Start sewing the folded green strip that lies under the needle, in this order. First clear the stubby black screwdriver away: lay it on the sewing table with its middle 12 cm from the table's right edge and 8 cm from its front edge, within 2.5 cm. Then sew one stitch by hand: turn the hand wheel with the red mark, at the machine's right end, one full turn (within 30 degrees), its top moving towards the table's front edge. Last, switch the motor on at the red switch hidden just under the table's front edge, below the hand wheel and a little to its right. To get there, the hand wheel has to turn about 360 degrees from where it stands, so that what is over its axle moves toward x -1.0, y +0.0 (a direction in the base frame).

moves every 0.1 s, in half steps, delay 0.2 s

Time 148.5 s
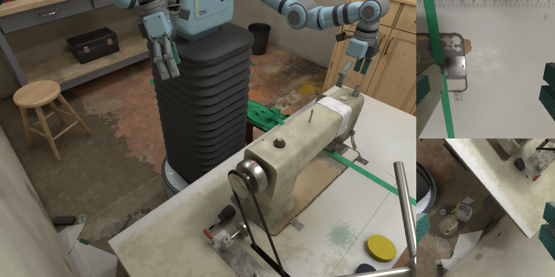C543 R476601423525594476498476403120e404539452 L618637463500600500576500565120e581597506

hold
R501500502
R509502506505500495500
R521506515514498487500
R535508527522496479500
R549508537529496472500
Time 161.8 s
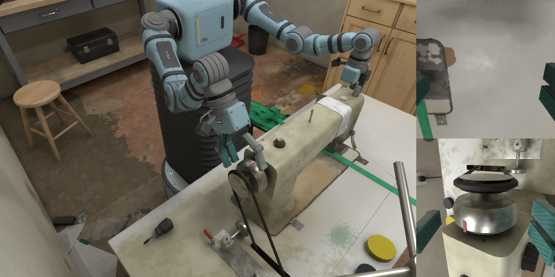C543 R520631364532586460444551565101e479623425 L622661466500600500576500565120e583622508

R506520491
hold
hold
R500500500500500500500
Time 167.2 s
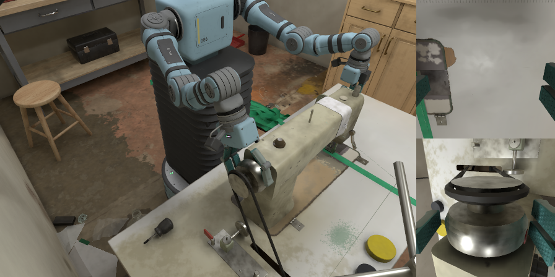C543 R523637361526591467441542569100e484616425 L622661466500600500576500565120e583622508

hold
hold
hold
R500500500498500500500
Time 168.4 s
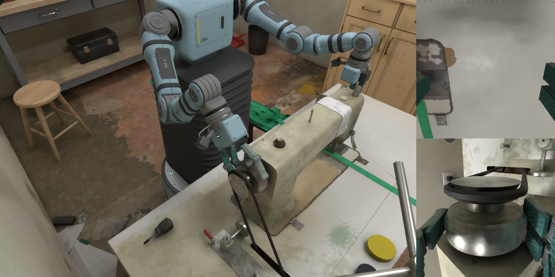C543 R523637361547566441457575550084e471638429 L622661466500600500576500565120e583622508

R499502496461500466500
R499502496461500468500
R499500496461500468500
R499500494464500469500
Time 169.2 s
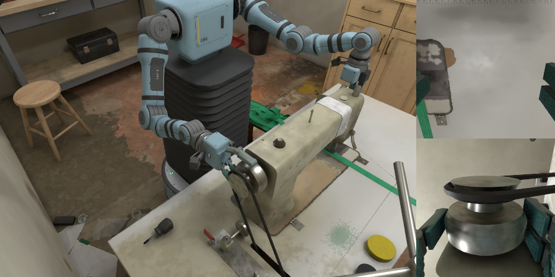C543 R523638362563488423508599491085e449661449 L622661466500600500576500565120e583622508

R501498496478500482500
R501498496484500488516
R501498496493500494500
hold
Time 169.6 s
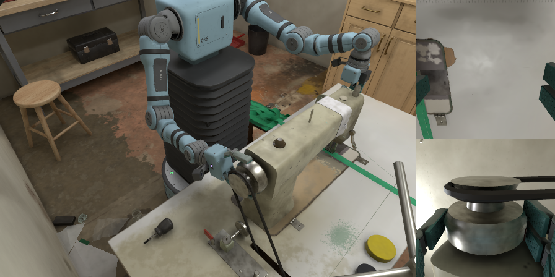C543 R523638362558462428525593471085e454664452 L622661466500600500576500565120e583622508

hold
R500500500501500502500
R500500500510500509500
R500500500518500517500 L500500500
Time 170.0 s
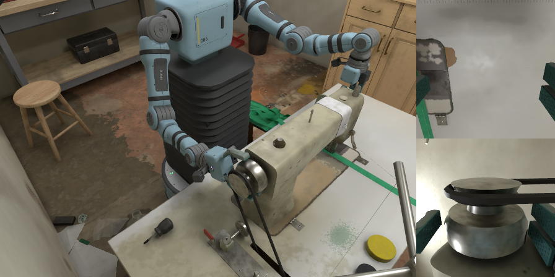C543 R522638361558460429526592470101e455664452 L622661466500600500576500565120e583622508

R500498500527500523500
R498498500534500529500
R500498502537500532500
R500500502541500535500
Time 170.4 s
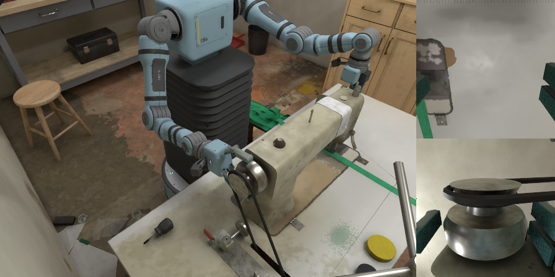C543 R523638361562481424513598486101e452663451 L622661466500600500576500565120e583622508

R500502500541500535500
R500502500541498535500
R500500500543498535500
R500500500543500535500
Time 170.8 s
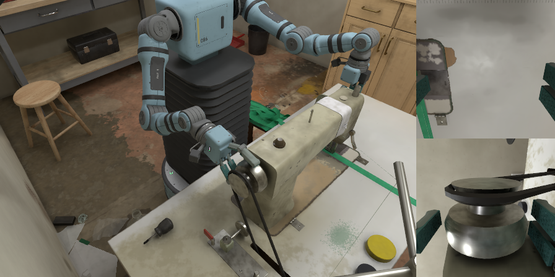C543 R522637361561521424487598516101e451658444 L622661466500600500576500565120e583622508

R500500500541500535500
R500500500543500535500
R500500500543500535500
R500500502540500537500
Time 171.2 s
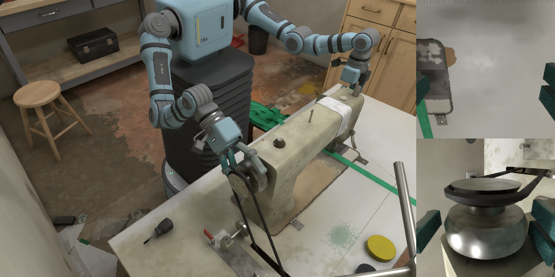C543 R523638361550562439460578547101e467642431 L622661466500600500576500565120e583622508

R500498502539502534500
R500498502534502531500
R500498502525502523500
R500498502515502514469
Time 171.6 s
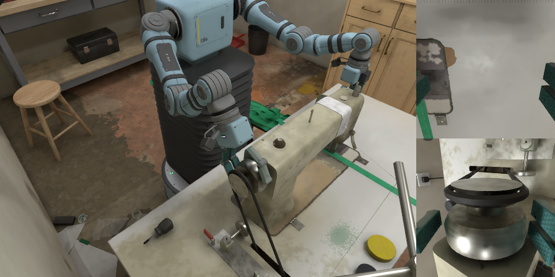C543 R523637361533585459445553565101e478627426 L622661466500600500576500565120e583622508

hold
R500500500500500502500
hold
hold
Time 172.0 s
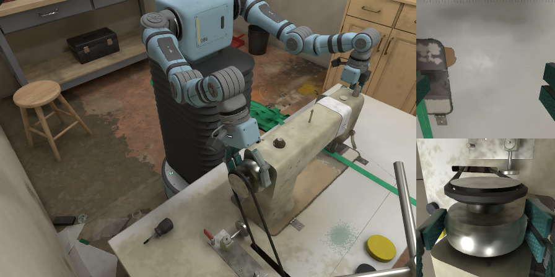C543 R523637361525591468441541570085e484615425 L622661466500600500576500565120e583622508

hold
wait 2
R500502500492500492500
R500502498482500483500
R500502498471502476500
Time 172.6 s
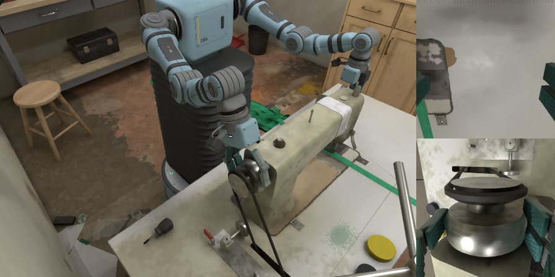C543 R523637361525591468440541569084e484615425 L622661466500600500576500565120e583622508

R500502498464502469500
R500502498461500466500
R500502498463500466500
R501502496463502466500
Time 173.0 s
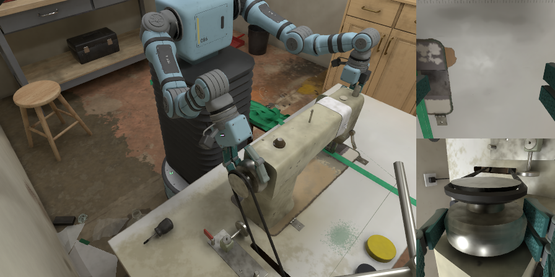C543 R523637361540576449450565558084e475633428 L622661466500600500576500565120e583622508

R501502496461502466500
R501502496461502466500
R501502496463502466500
R501502496463500466500
